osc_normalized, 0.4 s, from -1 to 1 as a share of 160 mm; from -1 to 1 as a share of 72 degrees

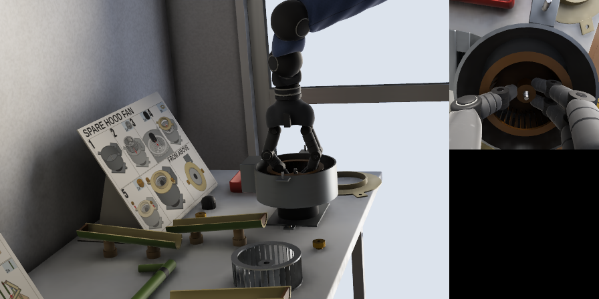R 731 -278 902, -1 0 -100, -96 -27 1, 20, tips 0 -22 175, 15 21 177, -15 21 177. Base. Camera 38 1237 1412, 48 -84 -26, -87 -48 -9

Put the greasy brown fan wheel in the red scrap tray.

[-0.001, 0.003, 0.117, 0.000, 0.000, 0.000, 0.93, 0.000, 0.013, -0.005, 0.000, -0.007, -0.007, 0.000, -0.013, -0.006, 0.000, 0.000, 0.000]
